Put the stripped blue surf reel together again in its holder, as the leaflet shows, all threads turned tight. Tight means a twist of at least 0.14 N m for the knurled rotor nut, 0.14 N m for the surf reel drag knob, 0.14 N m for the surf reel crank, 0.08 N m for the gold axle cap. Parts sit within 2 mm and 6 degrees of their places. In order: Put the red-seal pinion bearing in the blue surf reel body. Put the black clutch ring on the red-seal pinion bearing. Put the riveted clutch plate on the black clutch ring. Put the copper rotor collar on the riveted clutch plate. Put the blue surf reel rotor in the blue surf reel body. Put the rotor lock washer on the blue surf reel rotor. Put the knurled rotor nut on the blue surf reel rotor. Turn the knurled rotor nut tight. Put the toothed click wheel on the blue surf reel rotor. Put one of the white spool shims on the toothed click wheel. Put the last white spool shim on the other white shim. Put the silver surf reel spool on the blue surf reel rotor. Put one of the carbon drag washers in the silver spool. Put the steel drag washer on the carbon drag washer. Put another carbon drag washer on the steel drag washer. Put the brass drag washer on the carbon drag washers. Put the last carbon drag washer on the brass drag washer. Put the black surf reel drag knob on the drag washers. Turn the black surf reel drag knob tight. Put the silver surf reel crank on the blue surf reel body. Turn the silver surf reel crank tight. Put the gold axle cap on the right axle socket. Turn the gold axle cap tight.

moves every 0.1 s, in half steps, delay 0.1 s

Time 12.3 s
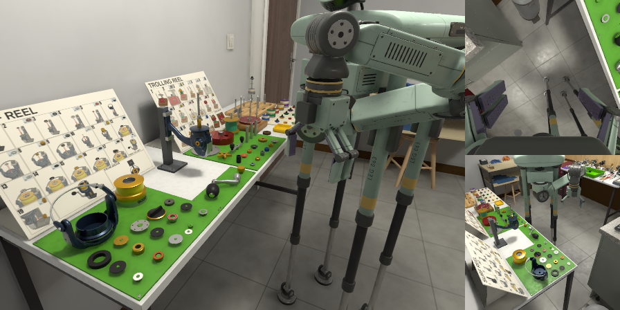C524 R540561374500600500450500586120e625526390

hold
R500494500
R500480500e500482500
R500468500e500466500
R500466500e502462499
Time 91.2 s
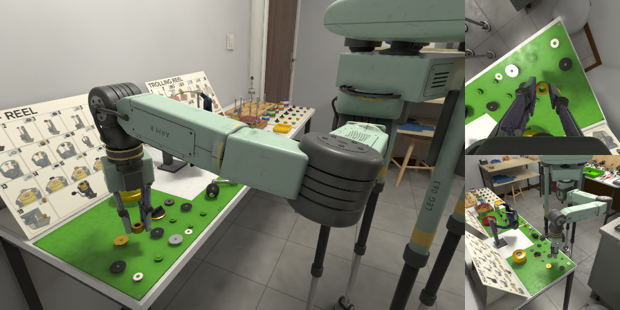C524 R450587366500600500415500447023e529539323

R528428580500494500500
R529430581501492497500
R529430581501492497500
R529430581500492500500
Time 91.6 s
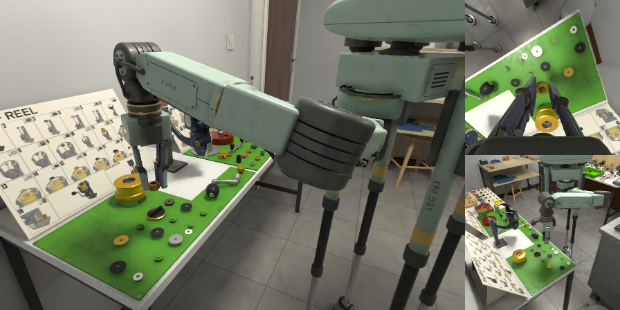C524 R457571383500600500418499442023e526529328

R529428581500492500500
R529428581502494499500
R529428581502494499500
R530428583502492499500
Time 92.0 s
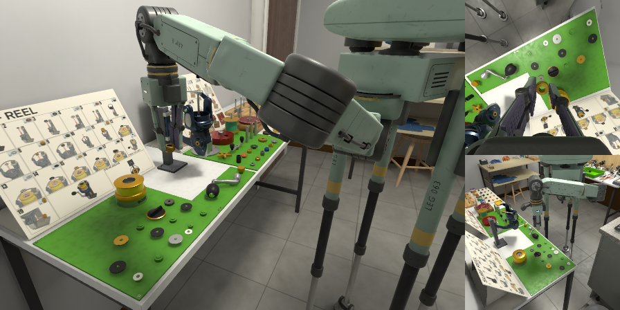C524 R463555401500600500422499438023e522518336

R530430583500492500500e478456552
R530432583500492500500
R530436585500494500500
R533446591500494500500e465478562
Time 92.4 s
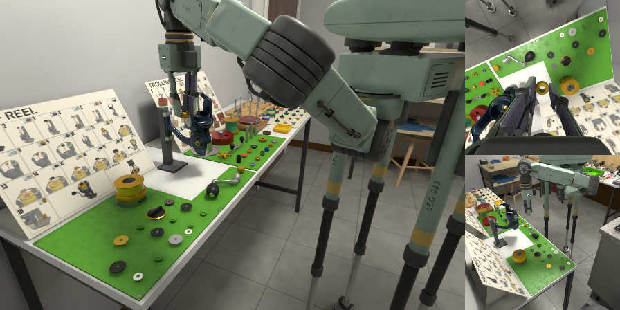C524 R470540419500600500425499433023e517508348

R534458597e460488567
R530478590502498499500e468488563
R529488581502498499500e465502558
R521496554e470512540
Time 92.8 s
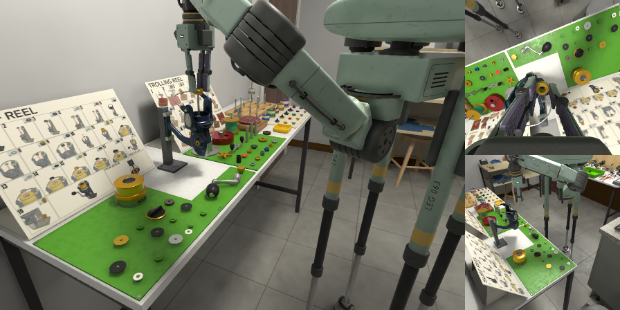C524 R477531439500600499427499431023e510503362

R510500531
R504500514
R503500507
hold
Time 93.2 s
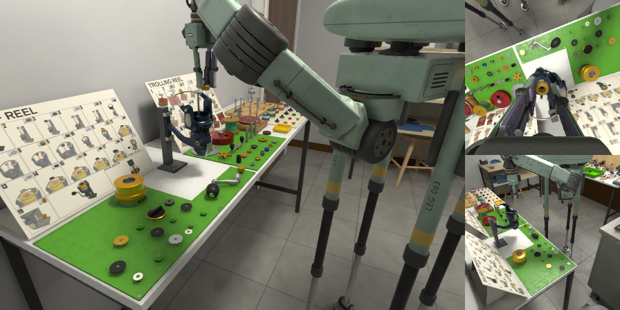C524 R480530447500600500428500431023e507504368

R501502502
hold
R500500500
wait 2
R491500509
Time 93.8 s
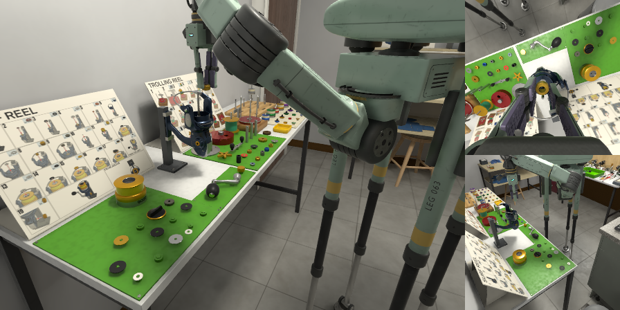C524 R480530448500600500428500431023e506504368

R481502520
R471504529
R466508531
R477516522
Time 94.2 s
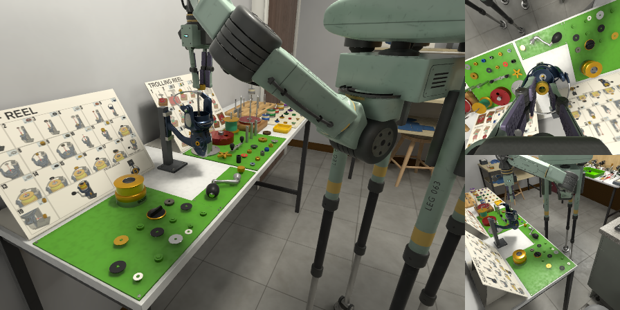C524 R476531452500600500428500431023e505504373

R491526509
R498542501
R500558500
R500568500
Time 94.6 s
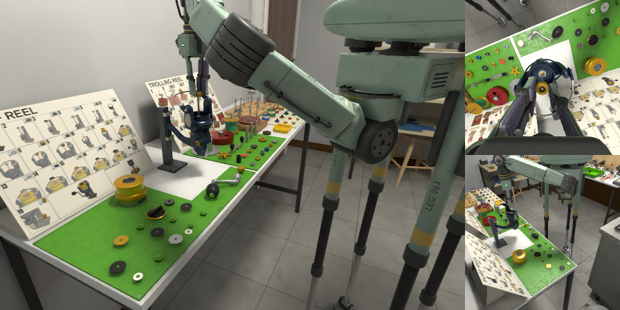C524 R474538454500600500428500431023e502506374

R500566500
R500554500
R499540498
R499528498
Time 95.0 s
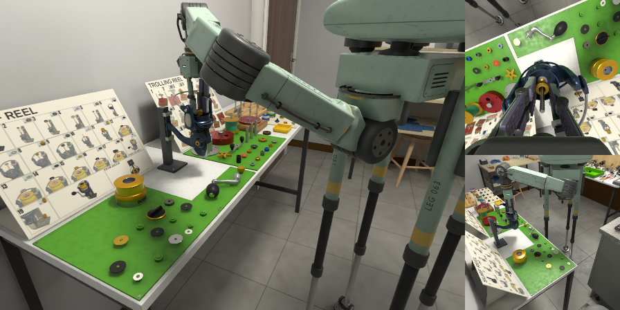C524 R473551454500600500428500431023e500512371

R500524500
R500514500
hold
hold
